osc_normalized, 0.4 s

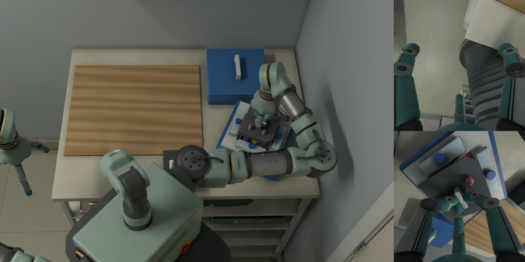R 50 -603 997, 0 0 -100, 66 75 0, 4, tips 0 -8 145, 13 7 147, -6 1 145. L 448 55 1085, 0 0 -100, 0 -100 0, 142, tips 0 82 147, 71 -41 147, -71 -41 147. Base. Camera -339 267 2362, 32 -43 -84, -76 -65 4

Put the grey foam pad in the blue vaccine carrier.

[-0.002, -0.005, -0.012, 0.001, -0.002, -0.013, 1.00, 0.000, 0.000, 0.000, 0.000, 0.000, 0.000, 0.000, 0.000, 0.000, 0.000, 0.000, 0.000, 0.000, 0.000, 0.000, -1.00, 0.000, 0.000, 0.000, 0.000, 0.000, 0.000, 0.000, 0.000, 0.000, 0.000, 0.000, 0.000]
